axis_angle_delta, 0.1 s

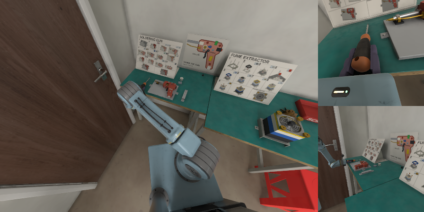R 688 211 15, 85 -53 -6, -53 -85 0, 33. Head -9 55. Camera 11 174 688, 57 -9 -82, -15 -99 0

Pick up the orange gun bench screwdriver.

position: 0.0 0.0 0.0; gripper: 0.0
